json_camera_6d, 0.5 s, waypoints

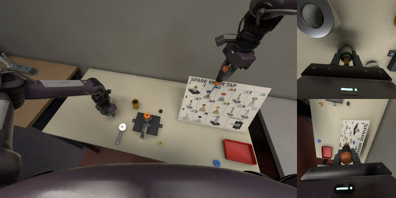R 321 -106 501, 0 57 82, -2 -82 57, 29. L -256 105 790, 0 57 82, 97 19 -14, 34. Base. Head 0 55. Camera 734, 0 -57 -82
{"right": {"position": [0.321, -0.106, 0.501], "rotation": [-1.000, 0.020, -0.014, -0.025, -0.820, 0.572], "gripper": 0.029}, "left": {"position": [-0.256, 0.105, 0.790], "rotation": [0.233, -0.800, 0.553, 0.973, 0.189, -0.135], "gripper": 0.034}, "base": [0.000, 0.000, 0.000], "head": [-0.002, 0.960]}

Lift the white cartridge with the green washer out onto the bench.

{"right": {"position": [0.322, -0.106, 0.500], "rotation": [-1.000, 0.019, -0.016, -0.025, -0.820, 0.571], "gripper": 0.000}, "left": {"position": [-0.256, 0.109, 0.794], "rotation": [0.231, -0.802, 0.550, 0.973, 0.190, -0.132], "gripper": 0.047}, "base": [0.000, 0.000, 0.000], "head": [-0.001, 0.960]}
